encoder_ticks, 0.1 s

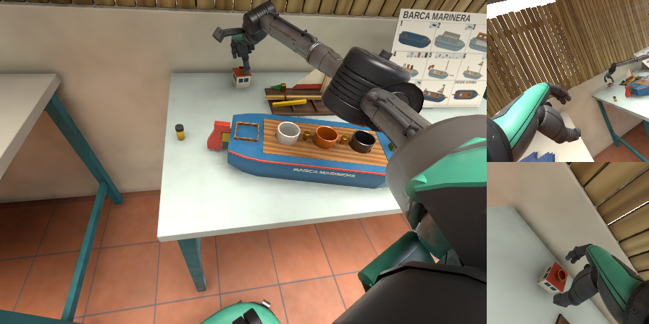R joints 84 37 -67 39 52 -47 14, 754 -447 90, 11 -20 -97, 98 -16 15, 77, tips 15 1 125, 24 92 126, 6 93 125, -10 40 66, -21 39 60. L joints 112 117 -83 107 156 -67 -48, 367 410 344, 31 -59 -74, -65 43 -62, 61, tips 15 -9 124, 23 -84 125, 7 -84 125, -10 -40 66, -21 -39 59. Torso joints 217. Base. Head -32 43. Camera 137 -43 461, 51 -38 -77, -52 -85 8
3006,2470,1285,2492,2635,1518,2211,77,15,1,125,24,92,126,6,93,125,-10,40,66,-21,39,60,3319,3383,1104,3266,3824,1290,1505,61,15,-9,124,23,-84,125,7,-84,125,-10,-40,66,-21,-39,59,217,0,0,2048,1689,2536

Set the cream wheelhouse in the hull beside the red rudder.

3013,2446,1274,2454,2602,1536,2232,77,15,1,125,24,92,126,6,93,125,-10,40,66,-21,39,60,3319,3384,1104,3266,3824,1290,1505,61,15,-8,124,23,-84,125,7,-84,125,-10,-40,65,-21,-39,59,217,0,0,2048,1690,2536
